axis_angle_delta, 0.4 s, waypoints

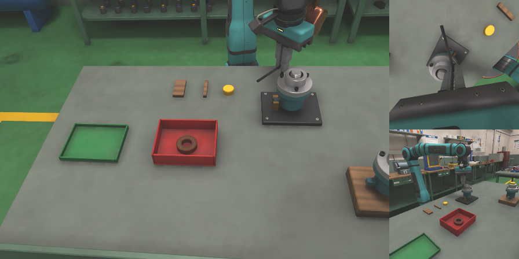R 463 116 139, 0 1 -100, -65 -76 0, 4. Camera 1178 55 662, -67 -16 -73, -16 98 -7

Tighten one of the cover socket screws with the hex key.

position: -0.2 -0.1 -0.1; rotation: 0.00 0.00 -1.00 40.2; gripper: 0.0
